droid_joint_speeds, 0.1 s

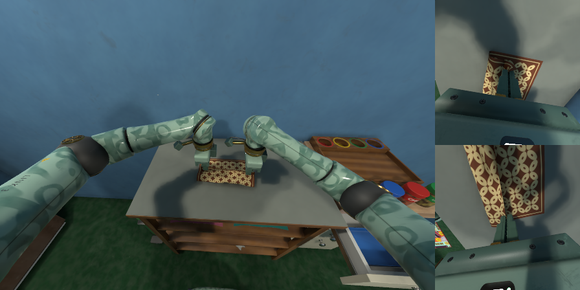R joints 65 20 -59 91 105 -134 19, 516 -100 187, 2 0 -100, 100 -3 2, 2. L joints 83 19 -84 83 -140 107 118, 532 69 184, 0 -1 -100, 100 -3 0, 2. Torso joints 272. Base. Camera 176 4 653, 72 4 -70, 5 -100 0

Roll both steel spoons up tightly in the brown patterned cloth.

[-0.09, -0.05, 0.04, -0.11, -0.19, 0.10, -0.17, 0.95, -0.10, -0.04, -0.01, -0.10, -0.03, -0.11, -0.01, 0.95, 0.000, 0.000, 0.000, 0.00]
